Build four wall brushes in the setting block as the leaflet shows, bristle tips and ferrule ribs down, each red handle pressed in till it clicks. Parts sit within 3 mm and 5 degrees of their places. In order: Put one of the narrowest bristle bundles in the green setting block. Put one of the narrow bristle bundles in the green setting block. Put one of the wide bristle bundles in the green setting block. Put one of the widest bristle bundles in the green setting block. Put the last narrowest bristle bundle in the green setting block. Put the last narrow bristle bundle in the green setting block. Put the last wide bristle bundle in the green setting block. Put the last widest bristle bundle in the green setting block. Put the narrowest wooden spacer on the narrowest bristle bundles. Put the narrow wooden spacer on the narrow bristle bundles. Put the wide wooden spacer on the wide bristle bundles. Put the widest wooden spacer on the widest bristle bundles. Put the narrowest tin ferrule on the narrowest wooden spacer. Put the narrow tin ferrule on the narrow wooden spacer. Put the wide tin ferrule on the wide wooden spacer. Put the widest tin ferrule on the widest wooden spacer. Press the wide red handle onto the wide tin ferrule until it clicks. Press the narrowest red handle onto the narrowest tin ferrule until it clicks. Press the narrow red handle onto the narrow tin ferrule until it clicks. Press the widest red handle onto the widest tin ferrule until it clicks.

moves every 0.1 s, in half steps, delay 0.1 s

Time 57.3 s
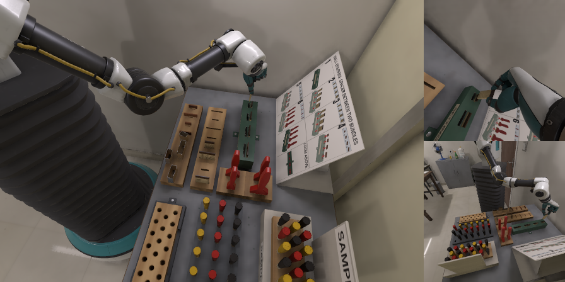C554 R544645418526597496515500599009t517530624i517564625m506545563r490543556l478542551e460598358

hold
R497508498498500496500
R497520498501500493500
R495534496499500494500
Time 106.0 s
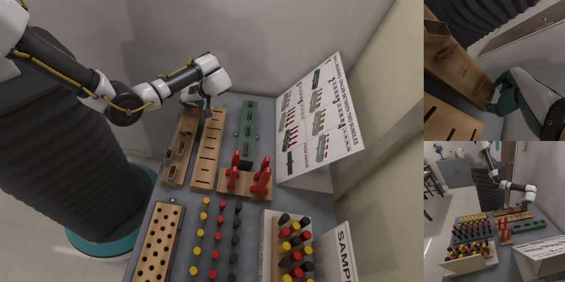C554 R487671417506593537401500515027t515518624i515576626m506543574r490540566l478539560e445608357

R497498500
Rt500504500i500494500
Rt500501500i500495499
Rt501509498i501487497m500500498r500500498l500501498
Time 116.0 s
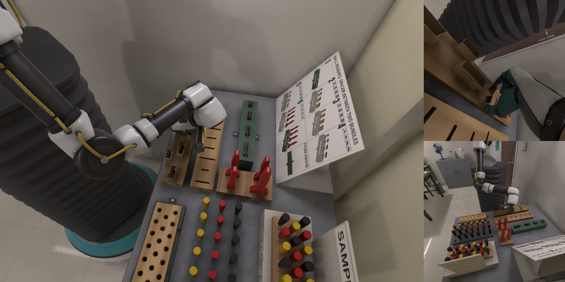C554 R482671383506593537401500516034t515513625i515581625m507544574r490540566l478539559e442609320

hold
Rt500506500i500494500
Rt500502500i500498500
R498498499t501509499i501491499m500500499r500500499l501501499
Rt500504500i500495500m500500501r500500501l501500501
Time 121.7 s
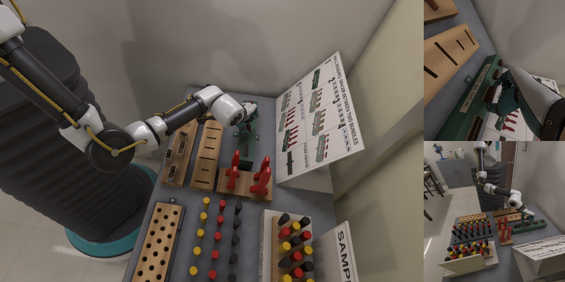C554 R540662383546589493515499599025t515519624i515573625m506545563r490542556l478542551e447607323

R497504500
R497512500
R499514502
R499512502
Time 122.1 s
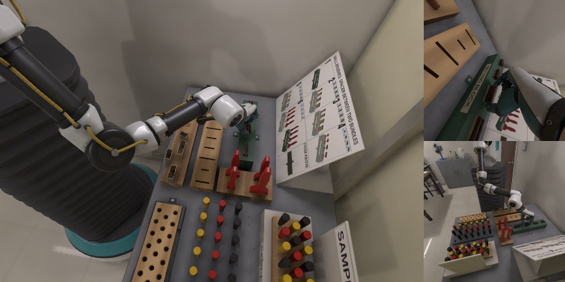C554 R540663383546589493515499599025t514519624i515573625m506545563r490542556l478542551e447607324

hold
hold
Rt502519496i502482496r500501500
R499500502t501508499i501492499
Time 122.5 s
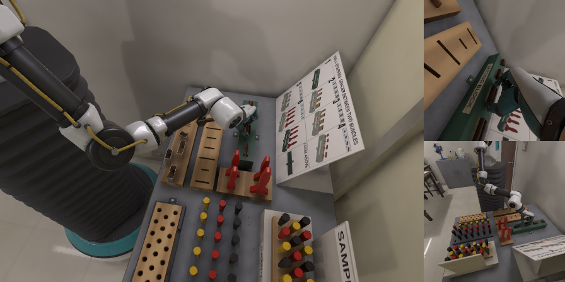C554 R540664383546589494515499599025t514519624i515573625m506545563r490542556l478542551e447607325

R499498502t500499500i500501500r500499500
R497494500t500497500i500503500r500499500
R498480499t500496500i500505500
R497464500500498500500t501490500i501511500m500499504r500499504l500498503
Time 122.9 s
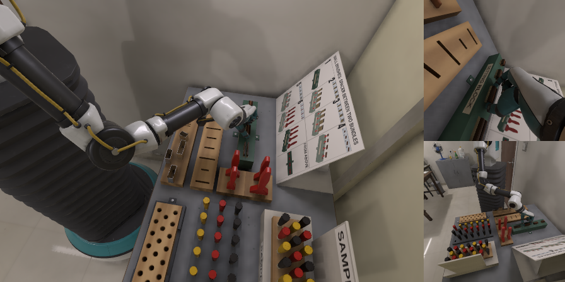C554 R540664383546589494515499599028t514517624i514575625m506545563r490542556l478542551e447607325

R489462504500488500500t501492500i501509500m500498507l500499503
R479472507499474502500m500498507r500498504l501498505
R470478509499464502500i500501500m500500506r500499505l501499503
R461480515499458502500m500501504l500500503
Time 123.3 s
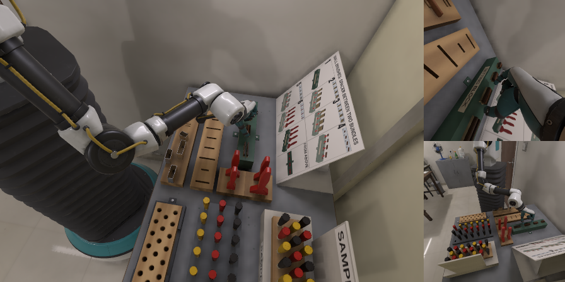C554 R538659384546589496508500600041t515508624i515585625m506543569r490541560l478540554e448606321

R451486518498456503500m500501503r500501503l500500503
R444490520498454503500r500500502l500500502
R439492523498454503500r500500502
R435494525498454503500l500500501
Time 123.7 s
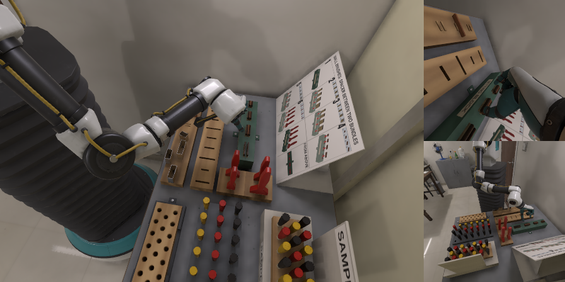C554 R530656387544589508480501598042t515508624i515585625m506544574r490540565l478540558e450603317

R431496527499454504500
R430496529499454504500
R428496530498454503500l501499501
R427496532498456503500
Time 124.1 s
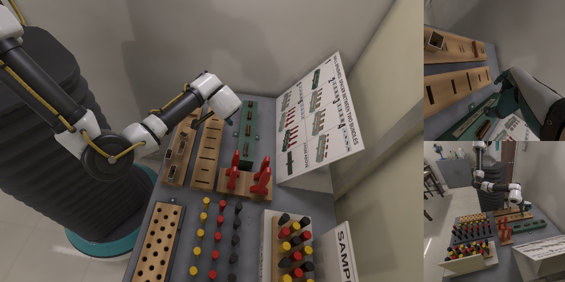C554 R517656392538590520452502587042t515508624i515585625m506544574r490540566l478540559e449604317

R428498530498456503500
R430498529498456503500
R432502528498454503500
R436510527498454503500
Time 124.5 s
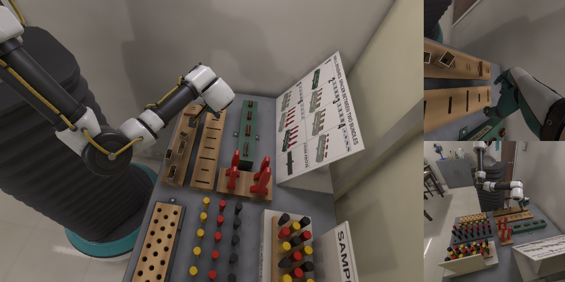C554 R503656398530591528428502570042t515508624i515585625m506544574r490540566l479539560e446607321

R443518524498456503500
R447522522498456503500
R454524520498454503500
R462522516498456503500
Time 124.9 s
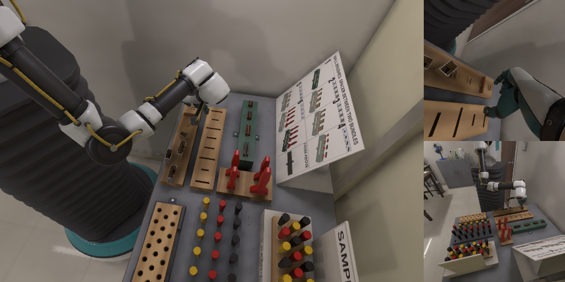C554 R492659403519592535411502546042t515508624i515585625m506544574r490540566l479539560e443610331

R476518512498460503500
R484514508498464503500
R492506504499478502500
hold
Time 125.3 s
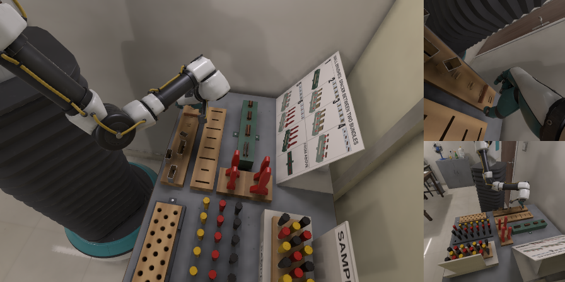C554 R486664406508592537402500520042t515508624i515585625m506544574r490540566l479539560e444611341

hold
hold
R498518499498500499500
R498536499
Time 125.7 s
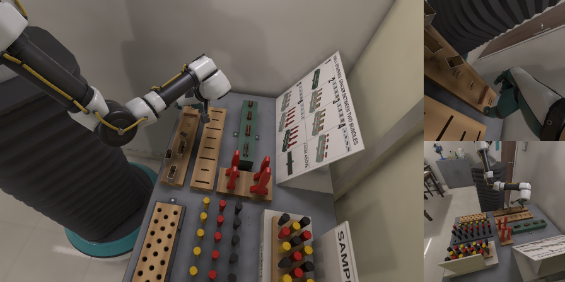C554 R486664406506593537401500516042t515508624i515585625m506544574r490540566l479539560e444611343

R499538502
R499522502500498500500
R499508502
R498502499500500500500
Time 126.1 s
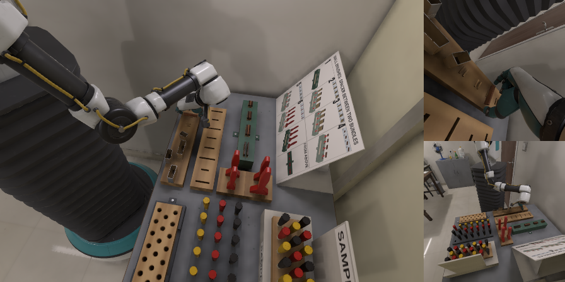C554 R486670406506593537401500515042t515508624i515585625m506544574r490540566l479539560e443611345

hold
hold
hold
Rt500510500i500490500
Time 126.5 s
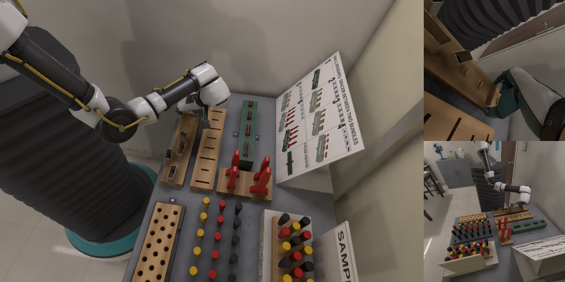C554 R486671406506593537401500515042t515508624i515585625m506544574r490540566l479539560e444611345

Rt500506500i500494500l500500499
Rt500503500i500497500l500500499
Rt500503500i500495500
Rt501512499i501486498m500500498r500500498l500500498
Rt501520497i502479496m500500497r500500497l501500497
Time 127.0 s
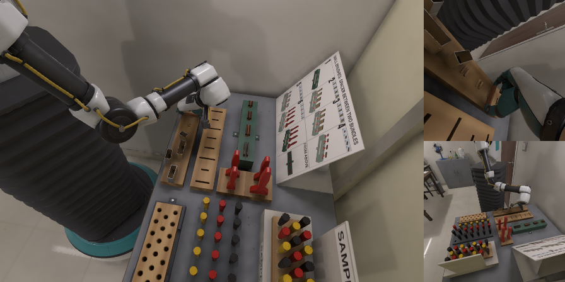C554 R486671406506593537401500515034t515513624i515579626m506544574r490540566l479539559e443611345

Rt501522496i502479496m500500497r500500497
Rt502524496i503478496m500500497r500500497l501501497
Rm500500497r500500497
Rm500500497r500500497l500500498
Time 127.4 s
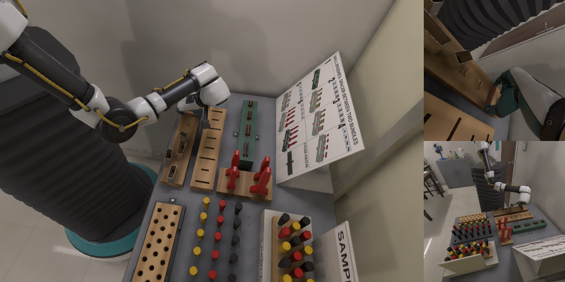C554 R486671406506593537401500515032t515514624i515578625m506544570r490540562l479540555e443611345

R497488500m500500497r500500497l500500498
R497474500
R501460496500506500500m500500497r500501498l500501498
R510450490500518500500
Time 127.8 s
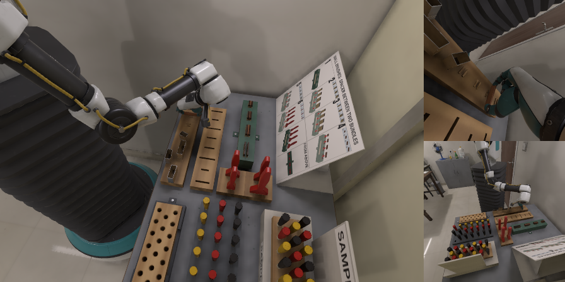C554 R486668406506593537401500515032t515514624i516578625m506544566r491540559l479540553e443611345

R519448479500532500500
R528452474500540500500m500501498r499501499l500501499
R534462466500544500500
R542470462500544500500
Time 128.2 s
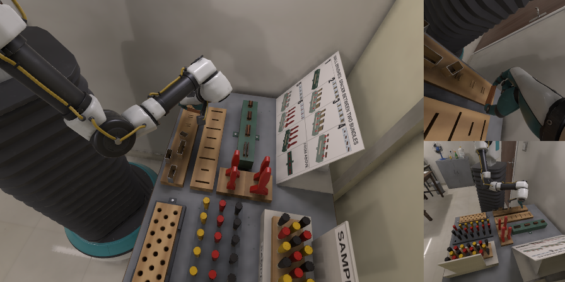C554 R490660402513593535406500535032t515514624i516578625m506545564r490541557l478541551e445610334

R550478455500546500500r500501499
R557486453500546500500
R559494450501544498500
R562496447501544498500
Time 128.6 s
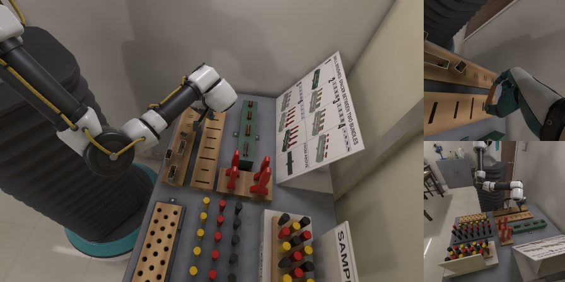C554 R501656393523593529421500562033t515514624i516578625m506545563r490542556l478542551e448605320

R564498443501544498500
R567496443500546500500
R566498445500544500500
R565498446500546500500
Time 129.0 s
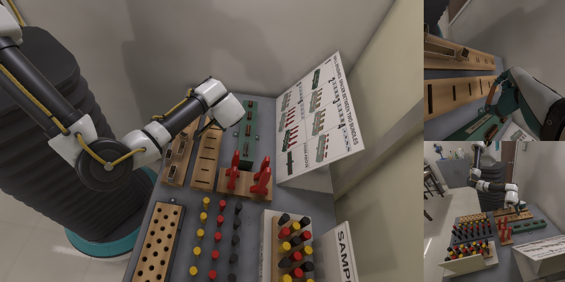C554 R514656382530593521443500582033t515514624i516578625m506545563r490542556l478542551e452598308

R562498449501544498500
R561498451500546497500
R556498455500544497500
R550500458498546499500
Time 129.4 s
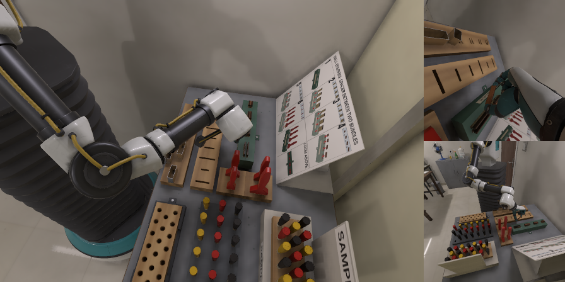C554 R526656371535593511469500595033t515514624i516578625m506545563r490542556l478542551e454593301

R544500463500544500500t503523496i501478496r500501499
R537502468500544500500
R530500478500542497500
R519500489500540497500
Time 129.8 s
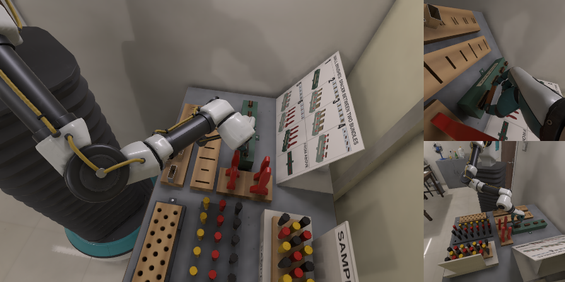C554 R535657364537593501498500600033t516514624i515578626m506545563r490543556l478542551e454591299

R508498496498530499500
R501498498500516500500
hold
hold
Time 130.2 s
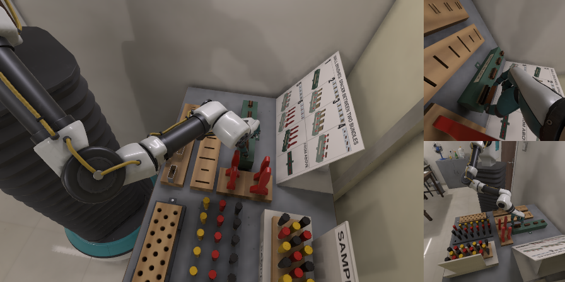C554 R537657362537593495515500599033t516514624i515578626m506545563r490543556l478542551e451593300

R499496502
R499498502
R500502503496498505500
R500510503495496509500
R500514503
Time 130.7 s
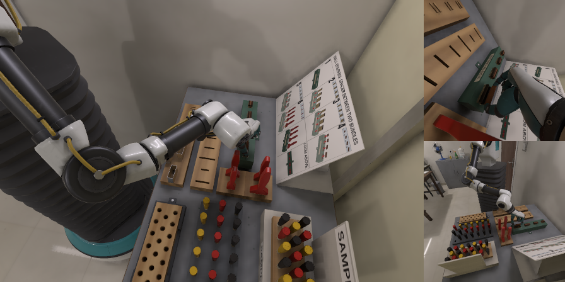C554 R537658362535593494514501599033t516514624i515578626m506545563r490543556l478542551e452594300

R499518502499498504500t500523496i503478495
R499512502
hold
hold
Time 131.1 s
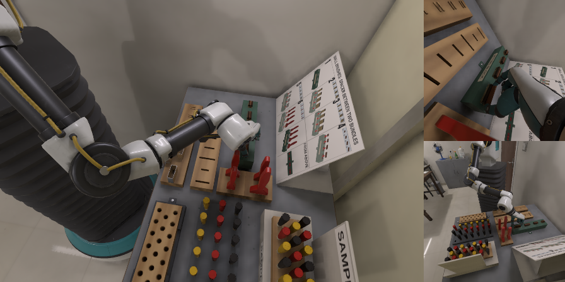C554 R537661362533594494513502599033t515514624i515578625m506545563r490543556l478542551e452595303

hold
R497504500
R497512500
R499514502
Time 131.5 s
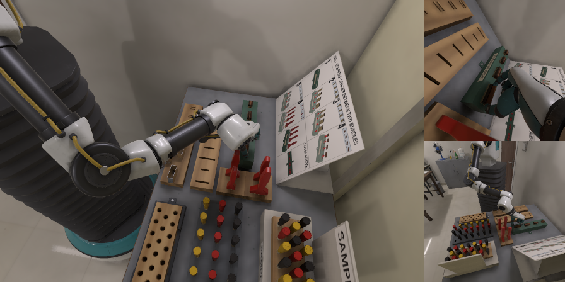C554 R537662362533594494513502599033t515514624i515578625m506545563r490543556l478542551e452595304

R497512500
R497506500
hold
hold
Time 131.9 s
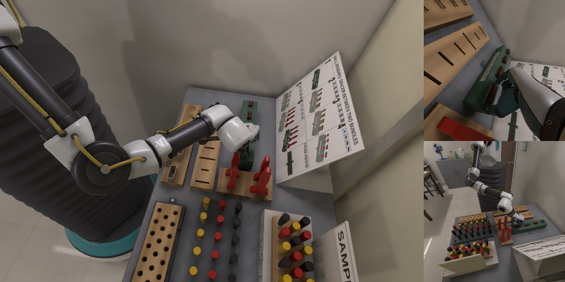C554 R537664362533594494513502599033t515514624i515578625m506545563r490543556l478542551e452597305

Rt501512499i501489499
R499498502t500499500i500499500
R499496502t500498500i500502500
R499492502t500496500i500504500
R497478500t500495500i500506500m500499503r500499502l500499501
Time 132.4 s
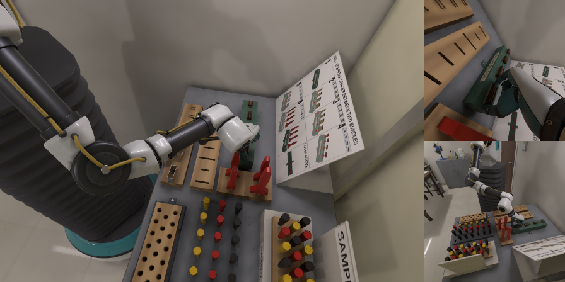C554 R537664362533594494513502599036t515511624i515580625m506545563r490543556l478542551e452597305

R499464502t500496500i500505500m500500506r500497503l501497503
R499468502t500499500m500500506r500498506l500498505
Rm500500506r500499504
Rm500499505l500500502
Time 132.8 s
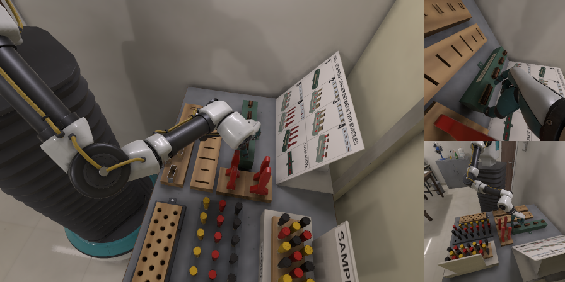C554 R537659362533594494513502599042t515508624i515585625m506544569r490540561l478539555e453594302

Rm500499504r500500502l501500502
hold
Rr500500502
R496496502500498500500t500505500i500494500r500500503l500500503
R484494505499488502500t500511500i500488500
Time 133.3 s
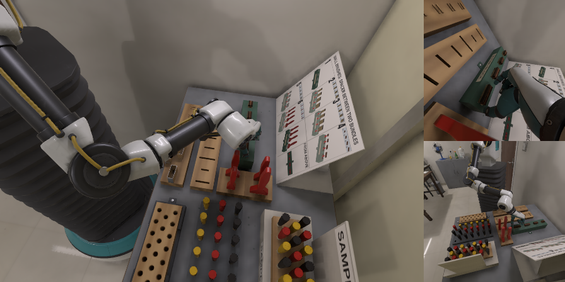C554 R537659362533594494513502599041t515508624i515585625m506543574r490540564l479539557e453594302

R467492507499474502500t500511500i500488500
R449492511500464503500t500509500i500495500
R435492515500458503500t500502500i500497500
R420494519499456504500t500502500
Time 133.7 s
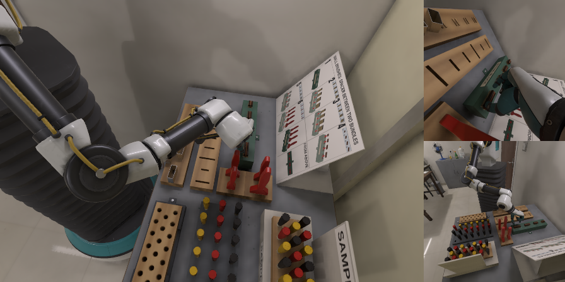C554 R530659364532595499496502600023t515520625i515574625m506543574r490540566l479539560e453592300

R410496521499454504500t500504499i501492499l500500499
R402496525499454504500t500501500i500499500
R398496527499454504500
R396496526499454504500t500499500
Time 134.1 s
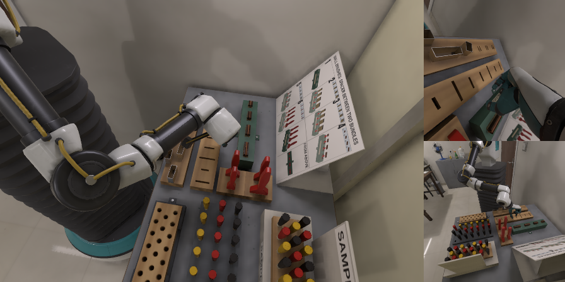C554 R513658368529595508467503594019t515522624i515570625m506543574r490540566l478539559e451590294

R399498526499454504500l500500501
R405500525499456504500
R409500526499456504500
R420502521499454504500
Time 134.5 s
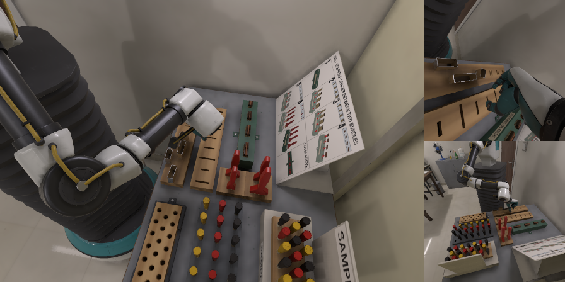C554 R495658373524596515440502580021t515522624i515571625m506543574r490540566l478539560e447591293

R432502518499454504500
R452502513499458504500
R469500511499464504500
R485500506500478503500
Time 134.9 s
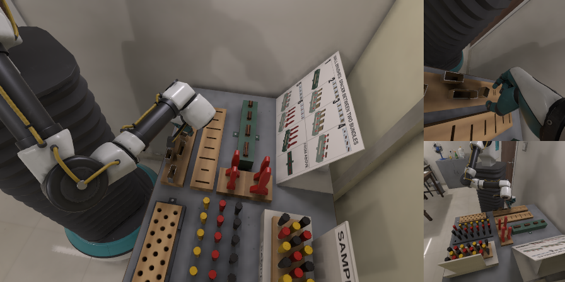C554 R482659376517596521420501560021t515522624i515572625m506543574r490540566l478539560e443597297

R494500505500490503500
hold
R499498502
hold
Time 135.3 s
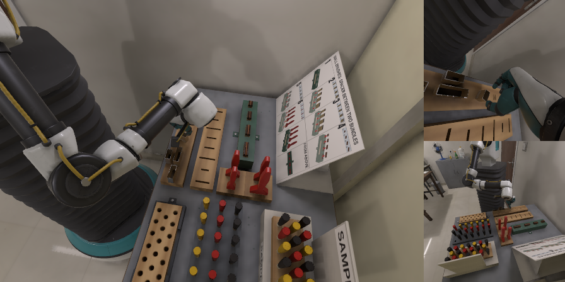C554 R481659377514597522416500554021t515522624i515572625m506543574r490540566l478539560e442599300

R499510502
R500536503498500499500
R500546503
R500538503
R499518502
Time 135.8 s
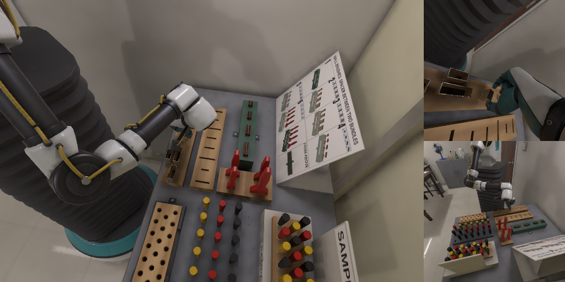C554 R481665377514597522416500554021t515522624i515572625m506543574r490540566l478539560e440603304

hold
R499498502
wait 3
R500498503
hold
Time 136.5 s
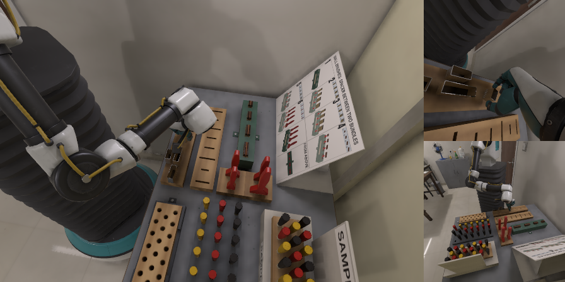C554 R481667377514597521416500554021t515522624i515572625m506543574r490540566l478539560e439604305

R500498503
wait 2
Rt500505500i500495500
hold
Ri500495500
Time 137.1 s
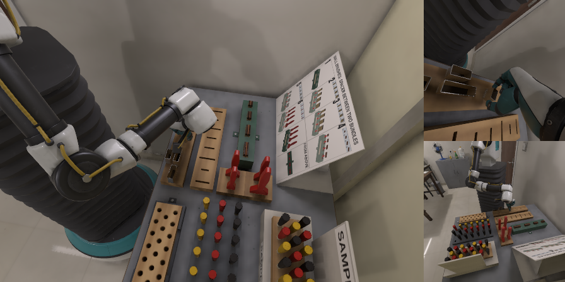C554 R481667377514597521416500554017t515524624i515569626m506543574r490540566l478539560e439604305

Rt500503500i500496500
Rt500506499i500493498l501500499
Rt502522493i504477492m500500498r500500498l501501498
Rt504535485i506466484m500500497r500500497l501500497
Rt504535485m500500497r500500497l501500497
